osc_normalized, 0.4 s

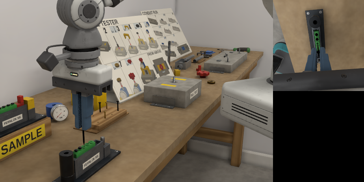R 36 659 108, 5 0 -100, 82 57 4, 6. Camera -588 860 362, 85 -44 -28, -46 -89 0

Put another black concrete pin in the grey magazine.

[0.000, 0.002, -0.150, 0.000, 0.000, 0.000, 1.00]
